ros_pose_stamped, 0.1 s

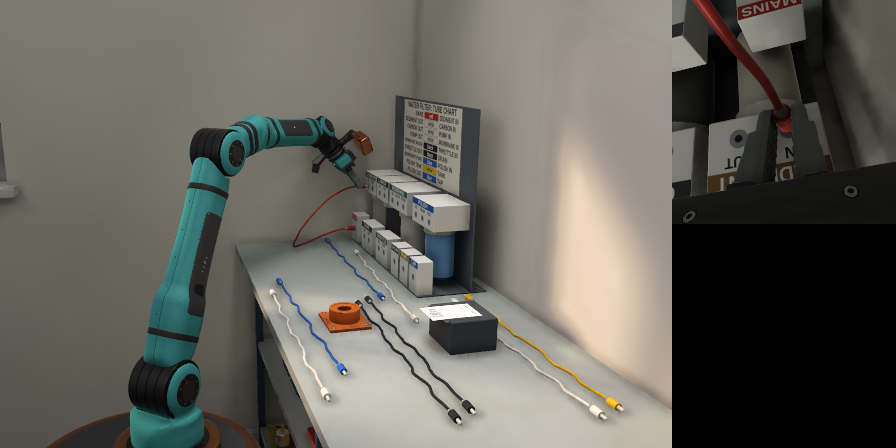R 765 557 201, 61 -4 -79, 6 100 0, 13. Camera -33 -1621 623, 30 92 -24, 95 -31 0
pose: {position: {x: 0.7647, y: 0.5575, z: 0.2010}, orientation: {x: 0.030, y: 0.946, z: -0.010, w: 0.323}}
gripper: {position: 0.0134}

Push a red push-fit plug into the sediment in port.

pose: {position: {x: 0.7748, y: 0.5571, z: 0.2005}, orientation: {x: 0.030, y: 0.946, z: -0.010, w: 0.324}}
gripper: {position: 0.0001}
